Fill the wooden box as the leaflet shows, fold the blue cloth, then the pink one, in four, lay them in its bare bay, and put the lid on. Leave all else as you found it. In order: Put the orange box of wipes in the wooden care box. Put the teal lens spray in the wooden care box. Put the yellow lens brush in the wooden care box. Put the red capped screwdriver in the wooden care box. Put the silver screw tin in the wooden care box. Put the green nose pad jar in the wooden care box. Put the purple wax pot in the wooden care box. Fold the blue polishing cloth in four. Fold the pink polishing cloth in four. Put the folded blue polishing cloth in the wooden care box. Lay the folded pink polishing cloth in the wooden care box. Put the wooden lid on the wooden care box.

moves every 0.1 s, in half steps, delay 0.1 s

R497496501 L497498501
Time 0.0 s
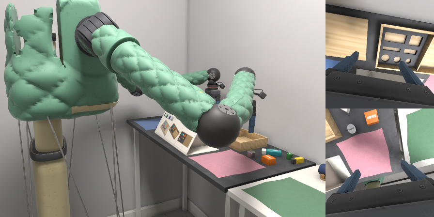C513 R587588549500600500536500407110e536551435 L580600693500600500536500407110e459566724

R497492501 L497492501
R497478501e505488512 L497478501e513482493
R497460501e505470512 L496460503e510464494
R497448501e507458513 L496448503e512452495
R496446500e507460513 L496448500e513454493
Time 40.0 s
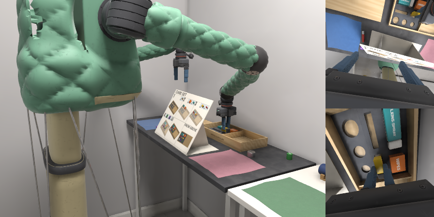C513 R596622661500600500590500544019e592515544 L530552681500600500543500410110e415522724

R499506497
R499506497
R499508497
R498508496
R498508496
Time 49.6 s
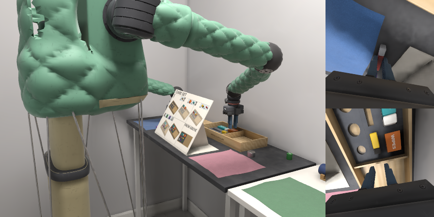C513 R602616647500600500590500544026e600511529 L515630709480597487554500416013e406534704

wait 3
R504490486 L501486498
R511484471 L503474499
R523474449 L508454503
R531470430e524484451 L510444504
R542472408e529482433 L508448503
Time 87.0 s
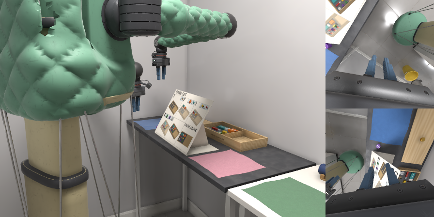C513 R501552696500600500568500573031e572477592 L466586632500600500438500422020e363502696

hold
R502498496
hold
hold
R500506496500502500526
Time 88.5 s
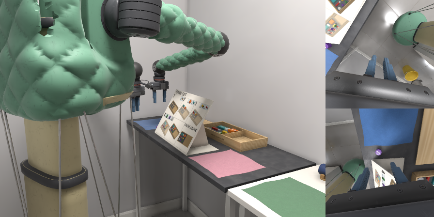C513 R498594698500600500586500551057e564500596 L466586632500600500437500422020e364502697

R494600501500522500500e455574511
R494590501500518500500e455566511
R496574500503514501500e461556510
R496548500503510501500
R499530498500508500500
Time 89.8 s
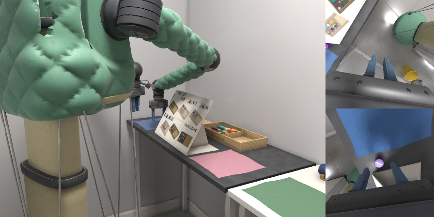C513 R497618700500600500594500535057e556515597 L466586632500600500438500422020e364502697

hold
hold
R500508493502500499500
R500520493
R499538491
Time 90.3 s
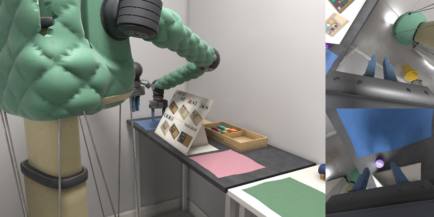C513 R496619699500600500594500535057e556517597 L466586632500600500437500422020e364502697

R500546493
R499542494
R500528496e472524508
R499512498
hold
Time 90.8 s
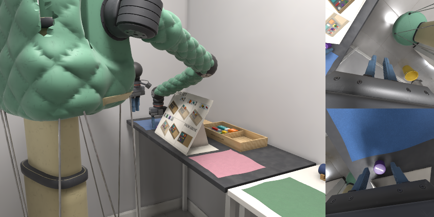C513 R496630699500600500594500535057e553522597 L466586632500600500438500422020e364502697

hold
R502496496502500499460
R502496496500498500460
R500496496500498500460
R498496497500500500460
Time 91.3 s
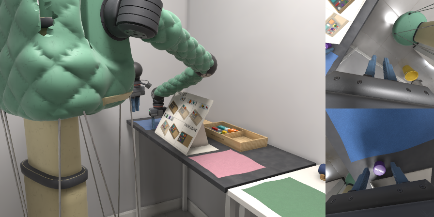C513 R497630699500600500593500536045e553522597 L466586632500600500437500422020e364502697

R501496497500502500466
R501496497
hold
hold
hold
R501484497
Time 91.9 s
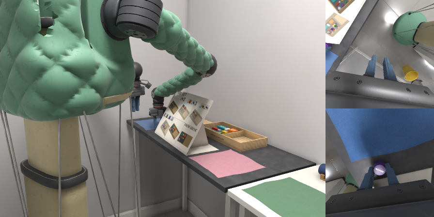C513 R496630699500600500594500535030e553522597 L466586632500600500437500422020e364502697

R501468497502498499500
R501442497502496499500
R498420497500492500500e508464509
R500400496498484501500e514450508
R501388497498476501500e516446507
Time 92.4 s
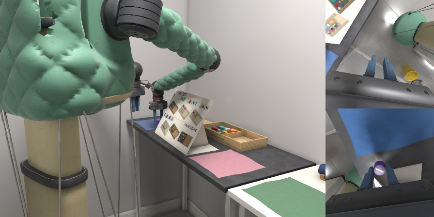C513 R496614699501600501591499542030e558512597 L466586632500600500437500422020e364502697

R500386496500472500500e516444507
R500384496500468500500e515442505
R502382496500466500500e510442508
R504388495498466501500e509446504
R509386492500464500500e511446503
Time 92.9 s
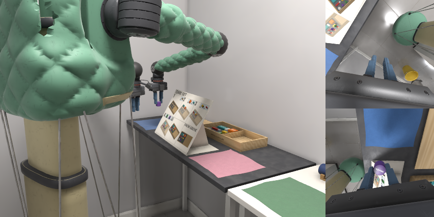C513 R497584698500600501575499566030e565494596 L466586632500600500437500422020e364502697

R520386487500460500500e519448493
R539396480500458500500e529454482
R555404475500454500500e537456472
R574424468500454500500e543466464
R587438462499456498500e548472456
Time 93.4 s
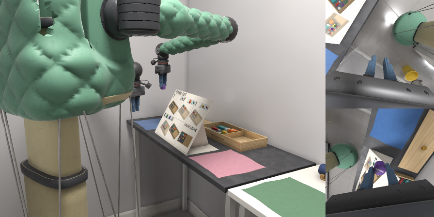C513 R508559694500600501544499590030e577479588 L466586632500600500437500422020e364502697

R596460457499460498500e549486450
R602476455500460500500e550494448
R603486457500464500500
R603502454500464500500
R606506458500464500500
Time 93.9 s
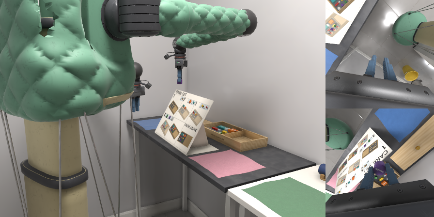C513 R535553683500600501509499600030e592476571 L466586632500600500437500422020e363502697

R603520457499462498500e535516450
R598536457499460498500e529518456
R589548461500460500500e523530462
R583566462500460500500e521544461
R572574469502460499500e511546476
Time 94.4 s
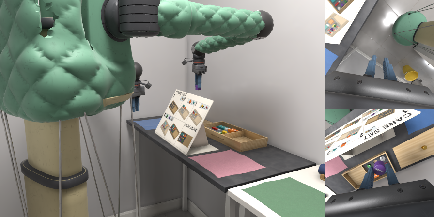C513 R560565673499600500473500596030e602481555 L466586632500600500438500422020e363502696

R560588475501462497500e503550489
R550596478502462499500e499556494
R538596481502464499500e494556499
R534602483502466499500e489564505
R531602485502468499500e485566510
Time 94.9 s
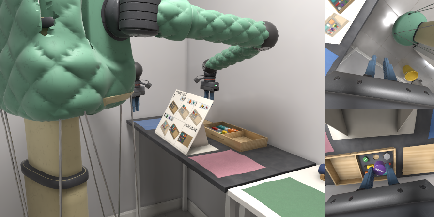C513 R573591668500600501442500582030e603493551 L466586632500600500437500422020e363502696

R531602485500468500500e482560513
R525592487502472499500
R518576491502478499500
R511556491502486499500
R506534494
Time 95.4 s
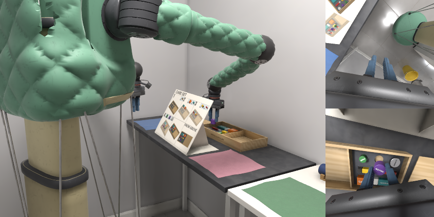C513 R579614666500600501425499566030e601505551 L466586632500600500437500422020e363502696

R501512497
hold
R501496497
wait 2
R501502497
R503506498498500501500
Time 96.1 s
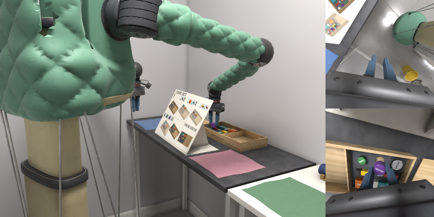C513 R579616666500600501425499566030e600507551 L466586632500600500437500422020e363502696

R503508498
R502508499
R502508499
R502508499
R501508497
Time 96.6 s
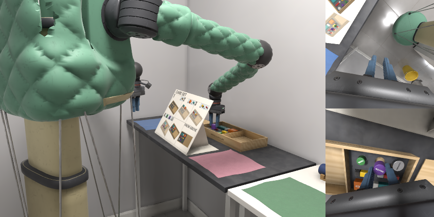C513 R580619666500600500425500566030e599509552 L466586632500600500437500422020e363502696

R500510496
R500510496e485512521
R499508498
R499506498
R499510498
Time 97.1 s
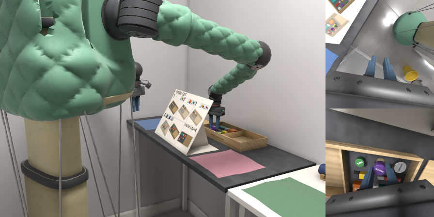C513 R580622666500600500425500566030e598510553 L466586632500600500437500422020e363502696

R501510497
R501508497
R501508497
R501508497
R501508497
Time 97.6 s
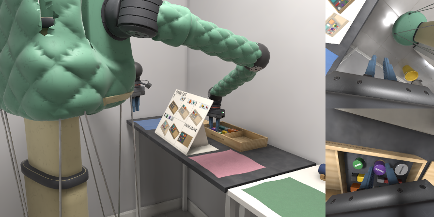C513 R579625666500600500425500566030e597512554 L466586632500600500437500422020e363502696

R501508497
R501506497
hold
hold
hold
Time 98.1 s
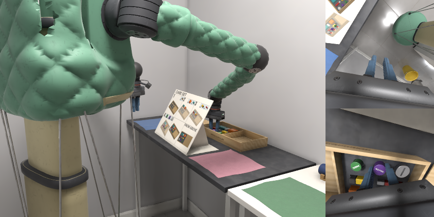C513 R579627666499600500425499566030e597513554 L466586632500600500438500422020e363502696

R500498496500500500510
R500498496500500500507
hold
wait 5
R501486497
R501472497
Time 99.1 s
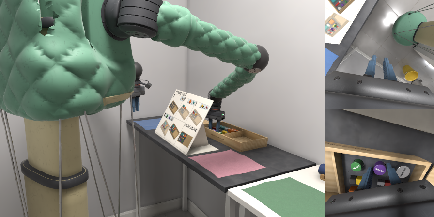C513 R579627666499600500425500566037e597513554 L466586632500600500437500422020e363502696

R501448497502504499500
R499428498504510495500e510466501
R503410501511522491500e516456492
R503404501517534489500e520454483
R504404500522542491500e521458477
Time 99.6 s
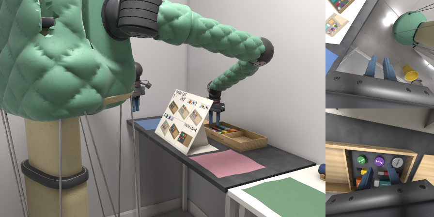C513 R580611667505600506433499575037e603501549 L466586632500600500437500422020e363502696

R504408502524544490500
R504410502527544490500
R504410502528546492500
R504410502530546495500
R504410502531544497500e511482479
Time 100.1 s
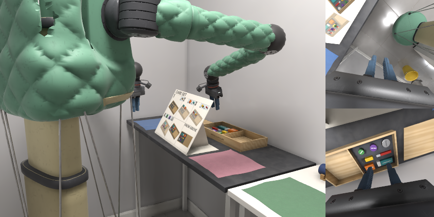C513 R581587668519595524468483593037e609492539 L466586632500600500438500422020e363502696

R503412501532542499500e508484483
R504408502534542498500
R503410501535540499500
R503412501534538502500
R503424501533532503500
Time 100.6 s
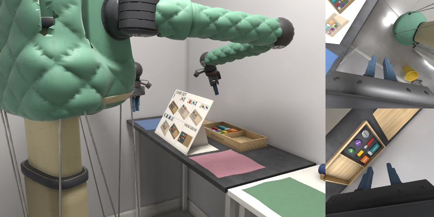C513 R582563669534584542504454589037e612488531 L466586632500600500437500422020e363502696

R504436500528526504500e501502494
R502454499518518503500
R502470499511512503500
R499488498506506501500
hold
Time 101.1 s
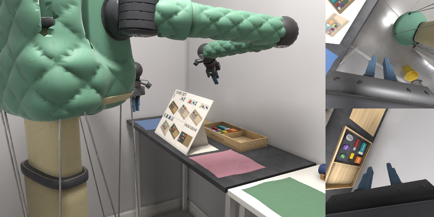C513 R582551669540577550521439576037e613488528 L466586632500600500437500422020e363502696

hold
hold
hold
B499500501
B497501502
B496501502
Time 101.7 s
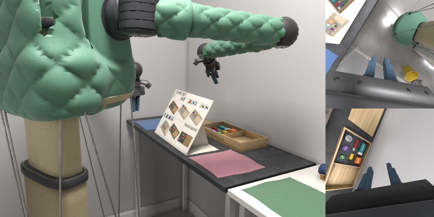C513 R582551670540576551521439576037e612488528 L466586632500600500438500422020e362502696

B495501502
B494501503
B492501504
B491501505
B491501505
